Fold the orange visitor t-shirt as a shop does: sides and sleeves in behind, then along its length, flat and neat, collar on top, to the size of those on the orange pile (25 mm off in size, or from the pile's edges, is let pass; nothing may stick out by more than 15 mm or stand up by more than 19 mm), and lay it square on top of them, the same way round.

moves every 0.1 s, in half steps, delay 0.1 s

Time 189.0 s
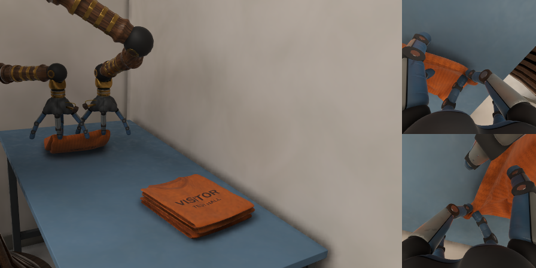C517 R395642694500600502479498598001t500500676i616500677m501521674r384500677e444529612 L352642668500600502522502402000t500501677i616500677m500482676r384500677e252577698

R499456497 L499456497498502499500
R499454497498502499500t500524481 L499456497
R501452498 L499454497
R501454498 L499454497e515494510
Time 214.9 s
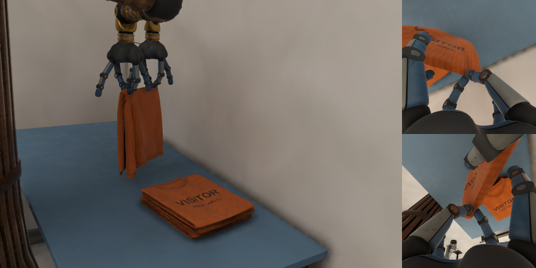C517 R433575616500600499574500433000t500501676i616500677m506520674r384500677e472494520 L451576662500600500426500567000t500501677i616500677m496483676r384500677e366447680

R488498508500498500500 L484498509500498500500e502476494 B502496494
R486498510 L483496511500498500500e502476494 B502496495
R486498510501498498500 L483496511500498500500e502480494 B502497496
R486498508501498498500 L483496511e502484494 B502497496
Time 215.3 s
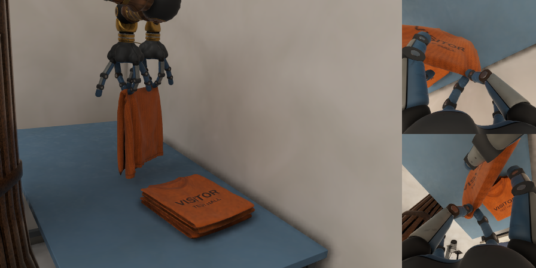C517 R433575616500600499574500433000t500501676i616500677m506520674r384500677e471494520 L452576662500600500426500567000t500501677i616500677m496483676r384500677e369443677

R487498506500498500500 L486498510500498500500e501486496 B501497495
R490498505 L486498508e503488497 B501498496
R490498505502498501500 L487498506500498500500e503490497 B501498497
R490498505 L489498507e501492498 B502498497
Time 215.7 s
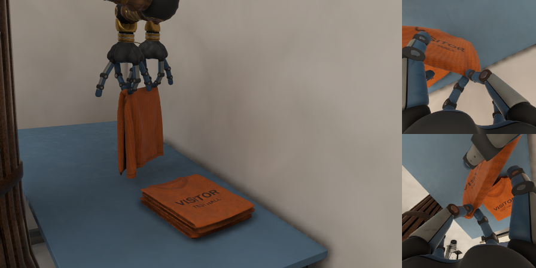C517 R433575616500600499574500433000t500501676i616500677m506520674r384500677e470494519 L451576662500600500426500567000t500501677i616500677m496483676r384500677e372438675

R490498503 L490496505e501494498 B502498497
R492496503 L490496505e503494499 B501498497
R493498502500498500500 L492498503e503496499 B500498497
R493498502 L492498503501498498500e503498499
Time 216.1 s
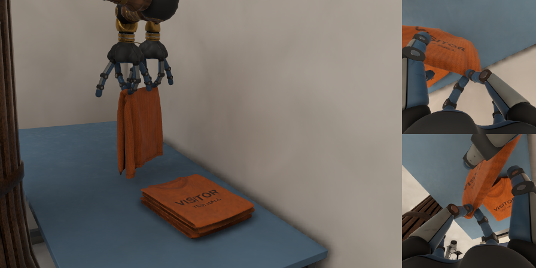C517 R433575616500600500574500433000t500501676i616500677m506520674r384500677e470494519 L452576662499600500426500567000t500501677i616500677m496483676r384500677e374436673

R493498502 L491498501e500502500 B501499499
R493496502 L493498502e502500501 B501499498
L496498500
R496498499
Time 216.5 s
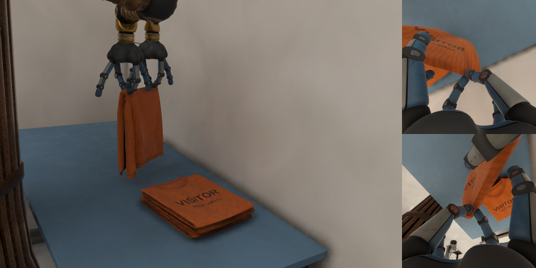C517 R433575616500600500574500433000t500501676i616500677m506520674r384500677e469494518 L452576662500600500426500567000t500501677i616500677m496483676r384500677e375434671

L496496499
hold
L496498499
hold
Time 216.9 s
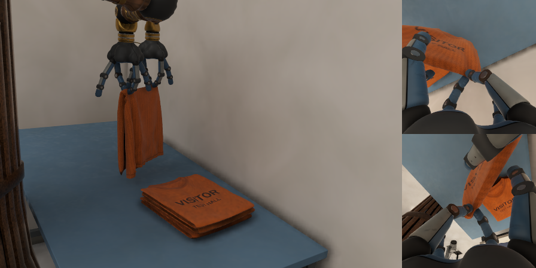C517 R433575616500600500574500433000t500501676i616500677m506520674r384500677e469494519 L452575662500600500426500567000t500501677i616500677m496483676r384500677e375434671

hold
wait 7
L500498496
R503498497503508503500 L516498491503508503500
R508498497506516507500 L533498487506516507500
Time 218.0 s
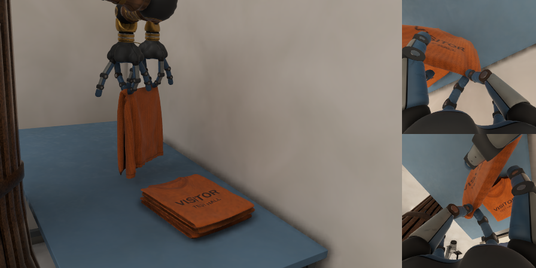C517 R433575616500600500574500433000t500501676i616500677m506520674r384500677e469494519 L452576662500600500426500567000t500501677i616500677m496483676r384500677e375434671

R512500496506518507500 L541498483508518507500
R515500495507516505500 L539498483509516505500
R510500495509516505500 L535498481509516505500
R506500496509516505500 L533498480507516505500e548520508
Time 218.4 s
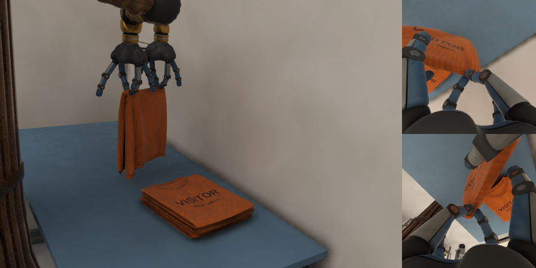C517 R436576616495600504565506425000t500501676i616500677m506520674r384500677e472497514 L460576660495600505435493576000t500501677i616500677m496483675r384500677e388435673

R508498495507516505500 L533498480507516505500e536532512
R508498495507516505500 L531498480509514505500e544530508
R509500493507514505500 L531498480509514504500
R510500491507514503500e505532476 L532500478507514503500e543528506
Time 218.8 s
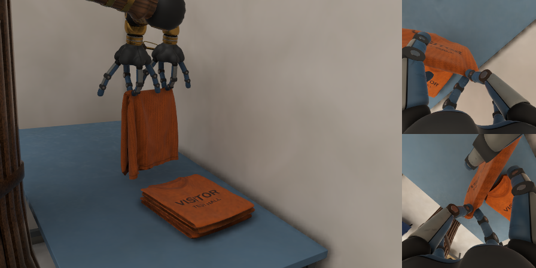C517 R438576616492599511555513418000t500501676i616500677m506520674r384500677e475500509 L468576656492599511445486582000t500501677i616500677m496483675r384500677e397439674

R508500495507512503500e490576475 L530500477507514503500e532540510
R508502495507512505500e473612475 L527500478507512503500e536532505
R512504490507512503500e469606475 L526500478507512503500
R513504488506512502500e470582478 L528500476507512503500
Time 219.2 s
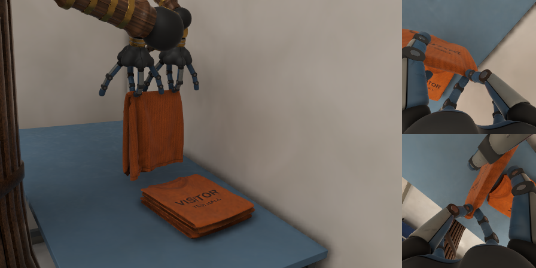C517 R441576616490598517546520413000t500501676i616500677m507520674r384500677e474515502 L475576652491598517454480587000t500501677i616500677m496483675r384500677e406445675

R511502487506512502500e470568482 L526502476507512503500
R513504488506514500500e472562483 L527502474507512503500m504534475
R512504490506512500500e474554484 L525502473507512503500
R511504487506510500500e474546484 L525502473506510502500e539528498
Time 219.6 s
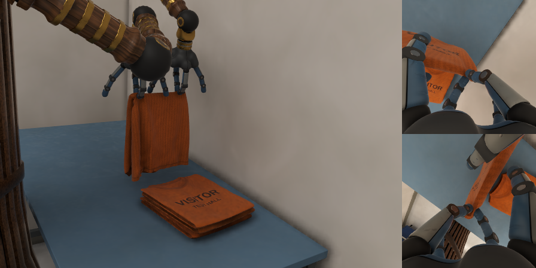C517 R445577613490597524536526410000t500501676i616500677m507520674r384500677e467535495 L483577646490597524464474590000t500501677i616500677m496483675r384500677e420446673

R511504487506510500500e477542483 L525502473506510500500e528546504
R511504487506510502500e479538483 L523502474506510500500e530538499
R506502489504508501500 L513500482504506501500e525520497
L504498491502502501500
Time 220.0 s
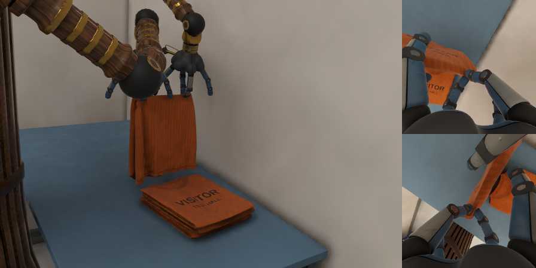C517 R448578612490595529529530409000t500501676i616500677m507520674r384500677e463542492 L488578642491595529471470591000t500501677i616500677m496483675r384500677e425452673

L499498497
hold
hold
hold
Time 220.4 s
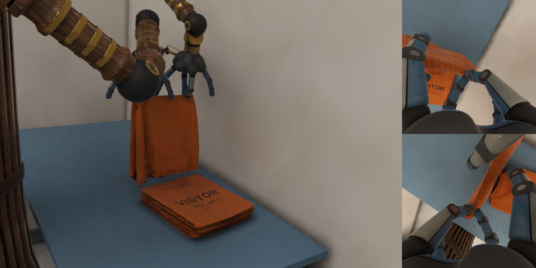C517 R449578611491595529528531409000t500501676i616500677m507520674r384500677e462543491 L489578641491595529472469591000t500501677i616500677m496483675r384500677e426453673

L498498495
R498498493 L499498491
R497498492
hold
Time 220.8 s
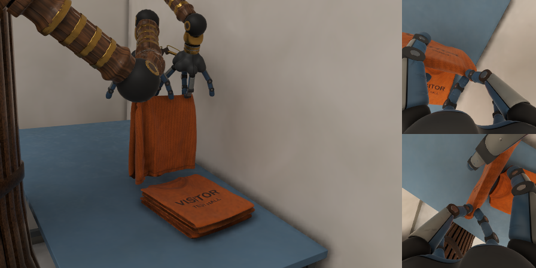C517 R449578611491595529528531409000t500501676i616500677m507520674r384500677e462543491 L489578641491595529472469591000t500501677i616500677m496483675r384500677e426453672

hold
hold
hold
hold
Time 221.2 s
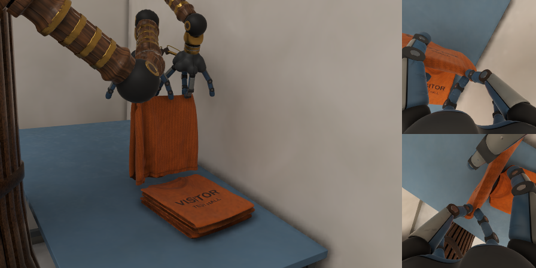C517 R448578611491595529528531409000t500501676i616500677m507520674r384500677e462543491 L489578640491595529472469591000t500501677i616500677m496483675r384500677e427453672

hold
hold
hold
hold
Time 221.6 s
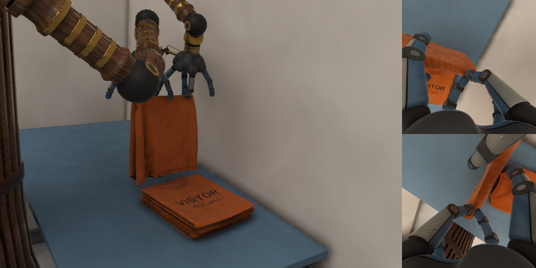C517 R449578611491595529528531409000t500501676i616500677m507520674r384500677e462543491 L489578640491595529472469591000t500501677i616500677m496483675r384500677e427453672

hold
hold
R506498483 L508498484
R518500470 L518498470
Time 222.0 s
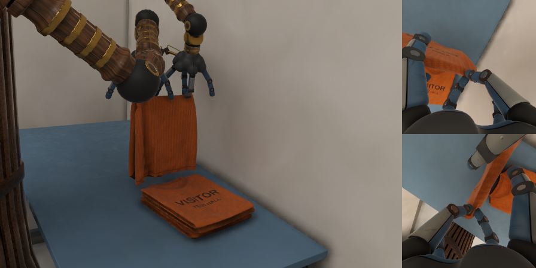C517 R448578611491595529528531409000t500501676i616500677m507520674r384500677e462543491 L489578640491595529472469591000t500501677i616500677m496483675r384500677e427453672

R524502464 L522500465
R522502465 L524504464
R521504467 L522506465
R519506467 L521504467
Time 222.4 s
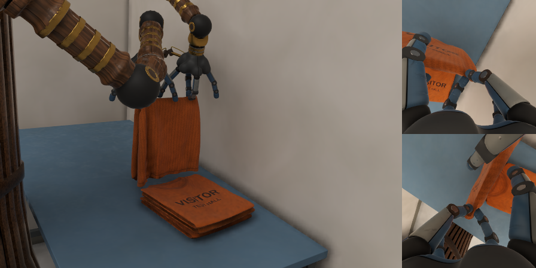C517 R454579604491595530528531409000t500501676i616500677m507520674r384500677e463546484 L494579634491595529472469591000t500501677i616500677m496483675r384500677e434456670

R519508467 L520506469e538512484
R521508467 L521508467
R522508465 L522508465
R522510465e507504471 L522508465
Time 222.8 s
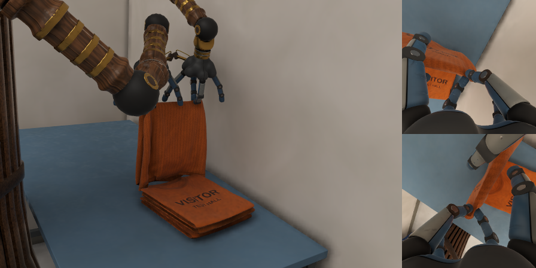C517 R459581597491595530528531409000t500501676i616500677m507520674r384500677e463548478 L499581627491595529472469591000t500501677i616500677m496483675r384500677e442458667

R522512465 L522510465
R522512465 L522512465
R520516465 L522516465
R522518465 L520518465
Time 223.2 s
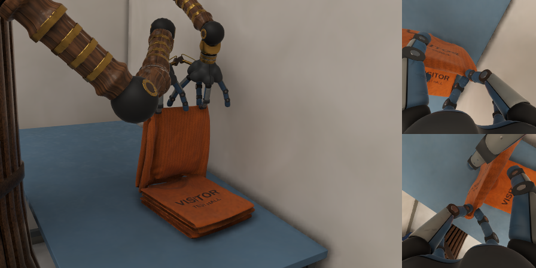C517 R464584590491595530528531409000t500501676i616500677m507520674r384500677e464551470 L505584620491595529472469591000t500501677i616500677m496483675r384500677e449463663

R522524464 L520522465
R522526464 L522526464
R522530464e495510468 L524530464e541530471
R522532464e495510468 L524532464
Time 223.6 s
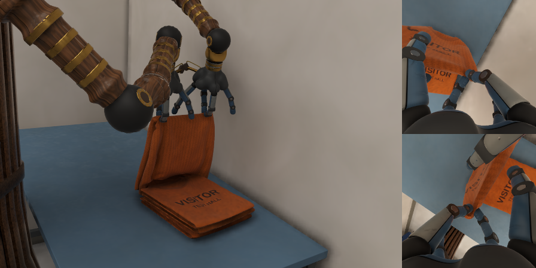C517 R470589582491595530528531409000t500501676i616500677m507520674r384500677e461555463 L510589612490595529472469591000t500501677i616500677m496483675r384500677e457469659

R522534464e492512471 L522532464
R520534465e489514472 L520532465501502498500
R519532467e489512472 L521532467
R522532465e490510475 L521532467
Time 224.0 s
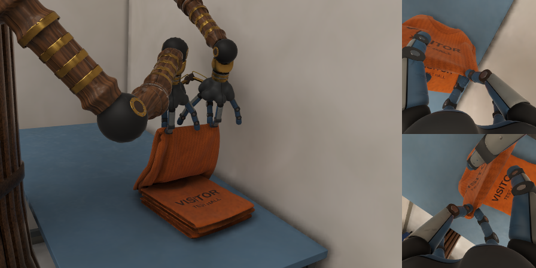C517 R476597575491595530528531409000t500501676i616500677m507520674r384500677e459558456 L516597604491595530472469591000t500501677i616500677m496483675r384500677e466476652

R520534465e490510475 L519534467
R519536467 L519534467
R521536467 L520534469
R520536469 L520536469
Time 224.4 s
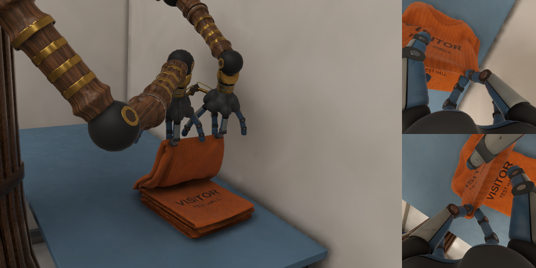C517 R482607567491595530528531409000t500501676i616500677m507520674r384500677e455562448 L521606597491595530472469591000t500501677i616500677m496483675r384500677e473485644

R518538468 L518538468
R519538467499500497500 L518538468499500497500
R518538468e496504483 L518538468e522532465
R518538470498500499500e497502484 L518536470
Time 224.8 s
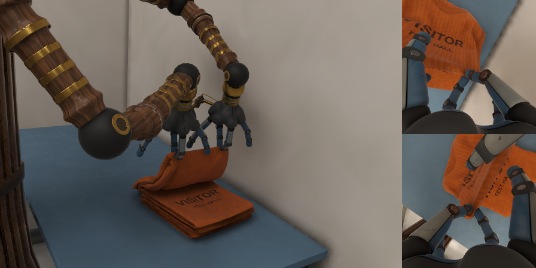C517 R486614561491595529528531409000t500501676i616500677m507520674r384500677e452564445 L526614591491595529472469591000t500501677i616500677m496483675r384500677e477491639

R518536470e496502488 L520534471
R517534472e493504489 L518534470499500497500
R517532472498500499500e495502490 L516532474
R514530473e497502490 L516530474
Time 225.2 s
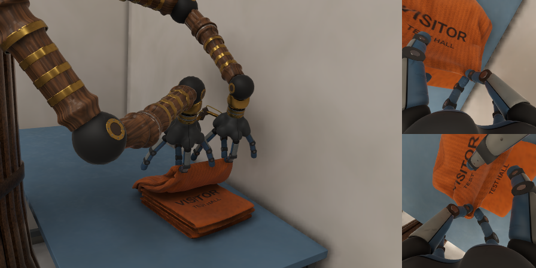C517 R491623555491595529528530409000t500501676i616500677m507520674r384500677e450565441 L531623585491595529472470591000t500501677i616500677m496483675r384500677e481498631

R514530473e497502492 L516528476498500499500
R514528473498502499500e497500492 L514528473
R516528476 L516528476499502497500
R513528477499500497500 L514526475499502497500
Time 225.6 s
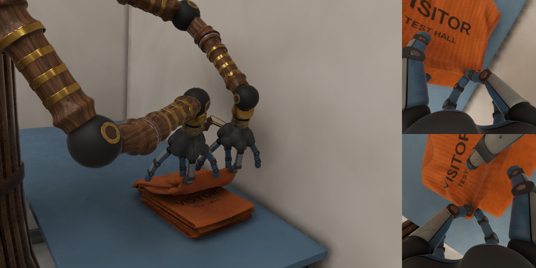C517 R495631549491596527528529408000t500501676i616500677m507520674r384500677e449566439 L535631578491596528472471591000t500501677i616500677m496483675r384500677e484505623

R513526477 L513524477499500497500
R513524477498500499500 L513524477497500497500
R513522477 L512524479
R513522477498500499500 L513522482
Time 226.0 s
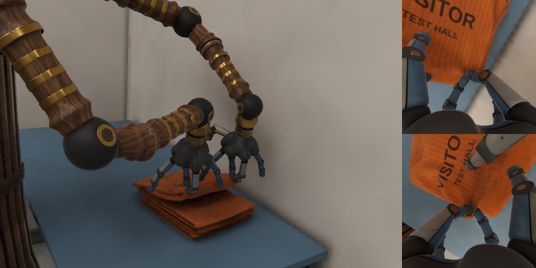C517 R498638544492596526528528408000t500501676i616500677m507520674r384500677e447567438 L538638574492596526472472592000t500501677i616500677m496483675r384500677e486511617

R512522479 L512522481498500499500
R512520481498500499500e508494497 L510520480
R505510487e510494497 L505510487499500497500
R500500494499500497500
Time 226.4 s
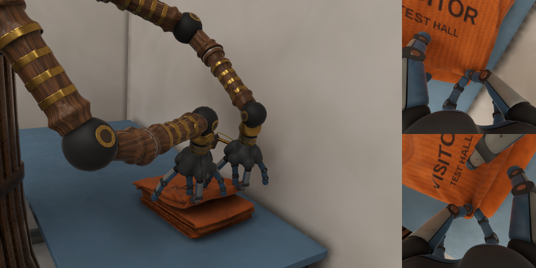C517 R502643540492596525529526408000t500501676i616500677m507520674r384500677e448567437 L541643570492596525472473592000t500501677i616500677m496483675r384500677e486515613

R496498499
hold
hold
hold
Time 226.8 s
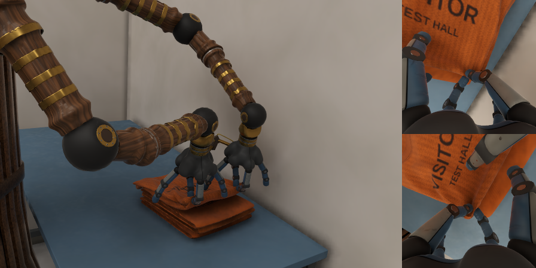C517 R502643540493597525529526408000t500501676i616500677m507520674r384500677e448567437 L541643570493597525472474592000t500501677i616500677m496483675r384500677e486514613

hold
hold
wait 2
R497498497
R499498491 L501498492
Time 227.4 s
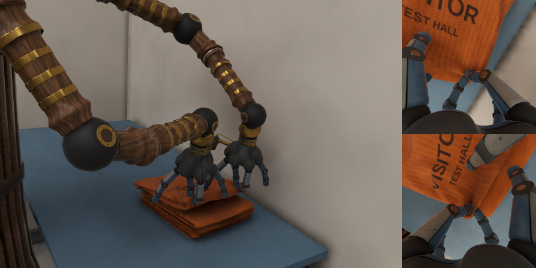C517 R502643540493597525529526408000t500501676i616500677m507520674r384500677e448567437 L541643570493597525472474592000t500501677i616500677m496483675r384500677e486514613

R501500485 L503498486
R502502484 L502500484
R502500484 L502500484
R502500484500502500500 L503500486e509502478
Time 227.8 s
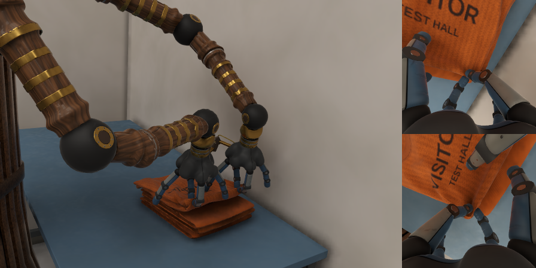C517 R502643538493597525529526408000t500501676i616500677m507520674r384500677e447567435 L542643567493597525472474592000t500501677i616500677m496483675r384500677e487515611

R502500484 L504500489500500500500
R503502486 L505500487
R503502486 L504502484
R504502484502500501500 L503502486502500501500
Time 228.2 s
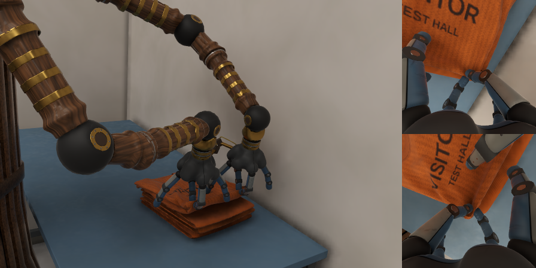C517 R503644535493597525528526408000t500501676i616500677m507520674r384500677e446567434 L544644564492597525472474592000t500501677i616500677m496483675r384500677e488515608

R504502484504500501500 L503500486504500501500
R504502484504500501500 L505500487504500500500
R503502486504500501500 L505502487506500500500
R502504488506500502500 L502502488506500500500
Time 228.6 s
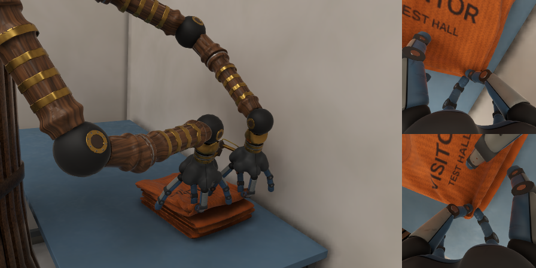C517 R505645532491596528528529409000t500501676i616500677m507520674r384500677e444568432 L545645562491596528472470591000t500501677i616500677m496483675r384500677e490517602

R502504488507500503500 L502502488506500500500
R502504488508500501500 L504504489507500503500
R502504490508502501500e500500489 L504504489509500504500
R504504489509502504500e500500489 L504502491512500502500
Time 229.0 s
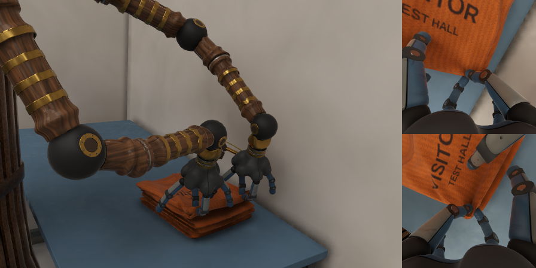C517 R506646530490594533527534410000t500501676i616500677m507520674r384500677e443569431 L546646560489594532472466590000t500501677i616500677m496483675r384500677e491518596

R505502487513500505500e494502493 L504504491514502503500
R502504488516500504500e491502495 L504504491514502503500
R502506488516500504500e492502493 L502504490516500502500
R504506491518500505500 L502504490518500503500
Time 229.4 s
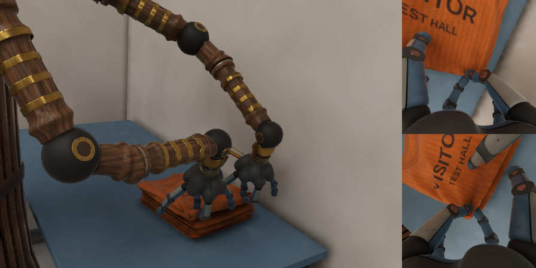C517 R507647528487590542526544414000t500501676i616500677m507520674r384500677e440570428 L548647559487590542474456586000t500501677i616500677m496483675r384500677e492521585

R504506491518500505500 L504506491519500505500
R504506491519500505500 L505506491519500505500
R501508492519500505500 L503506493520502503500
R501506492519500505500 L502504494520502503500
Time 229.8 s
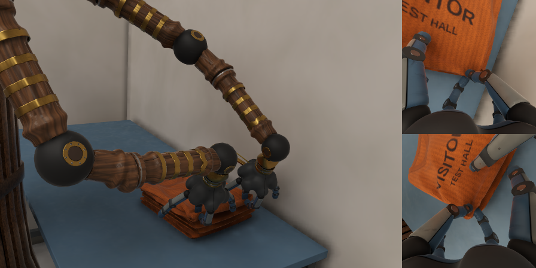C517 R508649527483582554524557421000t500501676i616500677m507520674r384500677e438571427 L549649557483582554476443579000t500501677i616500677m496483675r384500677e491526568

R500506494517502506500 L500504496516500504500
R501504496513502505500 L494500498510500502500
R499502497508500501500 L493494502
L494494504503502497500
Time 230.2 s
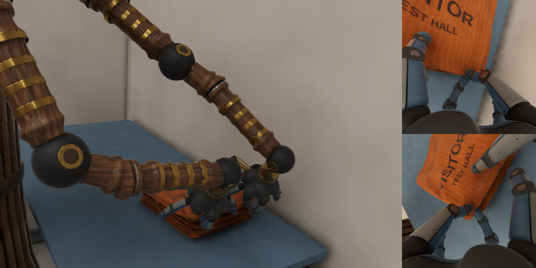C517 R509650526481575564521567428000t500500676i616500677m507520674r384500677e436572428 L549650556480577561478436573000t500501677i616500677m496483675r384500677e482536543

hold
hold
hold
Lt500481485m504524486
Lt500510501m504502502
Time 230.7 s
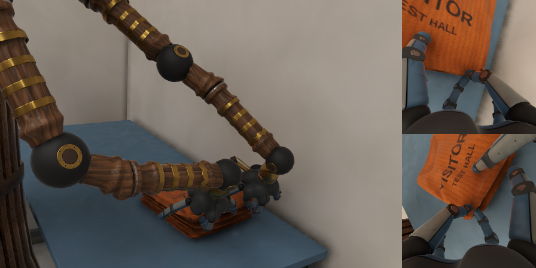C517 R509650526481574564522567429000t500501676i616500677m507520674r384500677e436572428 L550650556481576562478435573000t500501677i616500677m496483675r384500677e481536542

hold
R497498501 Lt500510501m503499503
Lt500510500m501498502
Lt500511500
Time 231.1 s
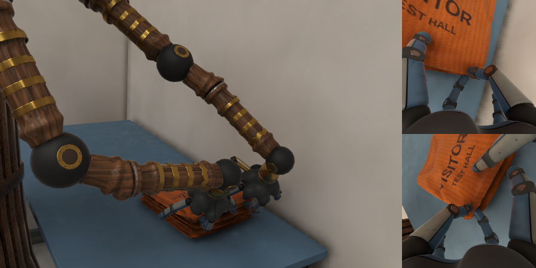C517 R509650526481574564522567429000t500501676i616500677m507520674r384500677e436572428 L550650556481576562478435573007t500511677i616500677m500484678r384500677e481537541

Lt500511499
Lt500511499
Lt500514501
Lt500517502
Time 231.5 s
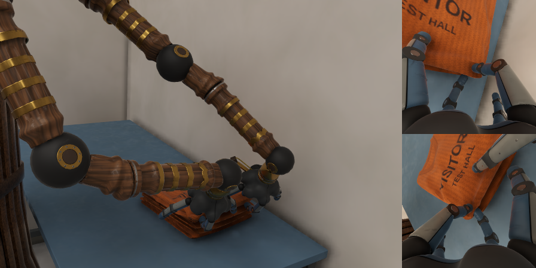C517 R509650526481574564522567429000t500501676i616500677m507520674r384500677e436572428 L550650556481576562478435573022t500524676i616500677m500483679r384500677e481537541

Lt500513502
hold
hold
hold
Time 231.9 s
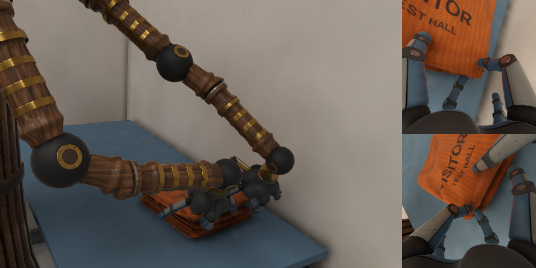C517 R509650526481574564522567429000t500501676i616500677m507520674r384500677e436572428 L550650556481576562478435573040t500542679i616500677m500483679r384500677e481537541

Rt500511491m493495501
Rt500490501m493496501
Rm493496501
Rt500490501m496498502
Rt500489500
